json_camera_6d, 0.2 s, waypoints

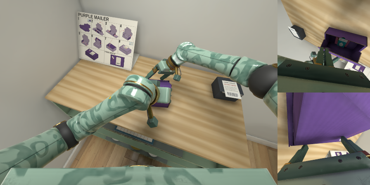R 91 -80 668, -53 44 72, -79 6 -61, 110. L 90 9 475, 46 3 89, -89 -7 46, 4. Base. Head 0 55. Camera 1399, 0 -57 -82
{"right": {"position": [0.091, -0.080, 0.668], "rotation": [0.313, 0.895, -0.319, -0.787, 0.056, -0.615], "gripper": 0.110}, "left": {"position": [0.090, 0.009, 0.475], "rotation": [-0.076, 0.997, 0.001, -0.885, -0.068, 0.460], "gripper": 0.004}, "base": [0.000, 0.000, 0.000], "head": [0.002, 0.961]}

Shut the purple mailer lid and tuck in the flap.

{"right": {"position": [0.092, -0.080, 0.668], "rotation": [0.308, 0.896, -0.321, -0.793, 0.055, -0.607], "gripper": 0.110}, "left": {"position": [0.089, -0.001, 0.499], "rotation": [-0.080, 0.997, 0.002, -0.883, -0.072, 0.463], "gripper": 0.000}, "base": [0.000, 0.000, 0.001], "head": [0.005, 0.961]}
